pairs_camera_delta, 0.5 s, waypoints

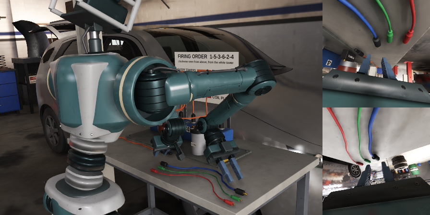R 241 230 1036, 36 80 -48, 89 -14 43, 31. L -4 183 1283, -26 54 80, -92 11 -38, 32. Base. Camera 1330, -5 -98 -22

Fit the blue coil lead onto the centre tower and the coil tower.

R: position x=-1 y=+0 z=+0 rotation rx=-0.1 ry=+0.0 rz=-0.1 | L: position x=+0 y=+0 z=+1 rotation rx=+0.0 ry=+0.0 rz=-0.1 | base forward=+0 left=-14 turn_left=+0.1
